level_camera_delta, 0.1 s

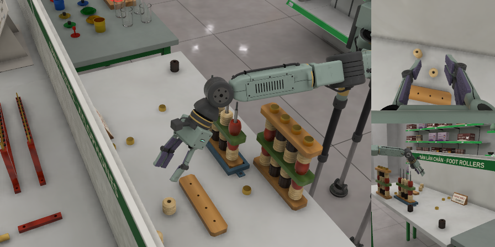R -42 840 811, -52 77 -37, -58 0 82, 55. Base. Camera 1021, 0 64 77, 100 0 0

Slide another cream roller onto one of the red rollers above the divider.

R500526500500500500500 B500500500
